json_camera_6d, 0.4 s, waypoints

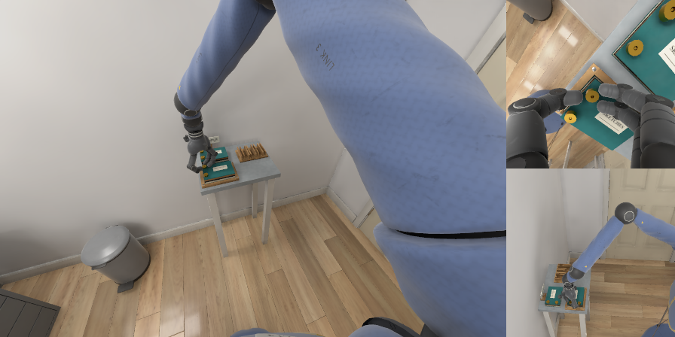R -242 -5 838, -1 75 66, 56 -54 63, 23, tips 0 -24 159, 15 22 160, -15 22 160. Base. Camera 588, 0 -76 -65
{"arm": {"position": [-0.242, -0.005, 0.838], "rotation": [-0.828, -0.371, 0.420, 0.561, -0.542, 0.626], "gripper": 0.023, "thumb": [0.000, -0.024, 0.159], "index": [0.015, 0.022, 0.160], "middle": [-0.015, 0.022, 0.160]}, "base": [0.000, 0.000, 0.000]}

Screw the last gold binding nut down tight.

{"arm": {"position": [-0.241, 0.001, 0.844], "rotation": [-0.979, -0.139, 0.149, 0.203, -0.637, 0.743], "gripper": 0.023, "thumb": [0.000, -0.023, 0.159], "index": [0.015, 0.022, 0.159], "middle": [-0.015, 0.022, 0.160]}, "base": [0.000, 0.000, 0.000]}
